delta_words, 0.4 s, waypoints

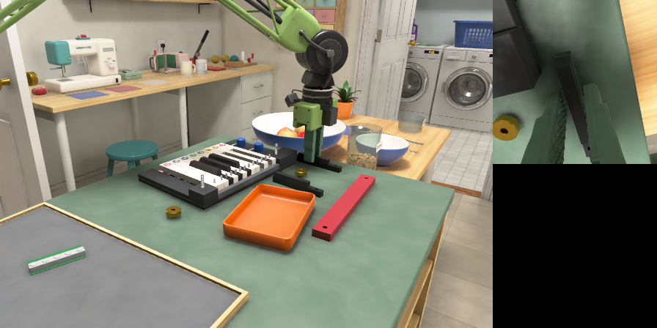R 153 310 795, 0 100 0, 64 0 77, 18. Camera 1158, 0 37 93, 100 -1 0

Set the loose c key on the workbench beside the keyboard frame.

R left 15 up 34 away 1 tipaway 0
